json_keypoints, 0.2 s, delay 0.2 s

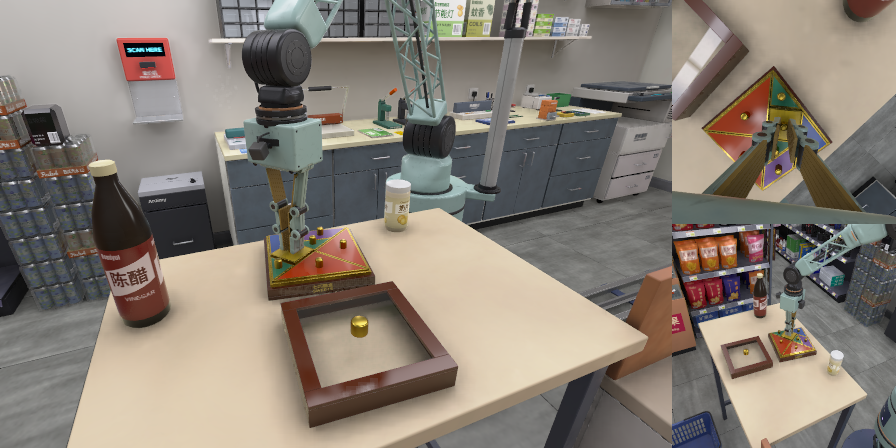R 724 -151 68, 0 0 -100, -21 -98 0, 14. Base. Camera 1291 192 425, -83 -35 -44, -39 92 -1
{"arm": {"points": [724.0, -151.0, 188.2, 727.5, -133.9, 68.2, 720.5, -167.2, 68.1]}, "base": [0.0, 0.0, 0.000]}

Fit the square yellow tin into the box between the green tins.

{"arm": {"points": [724.0, -151.1, 183.9, 726.2, -140.8, 63.9, 722.1, -160.7, 63.8]}}
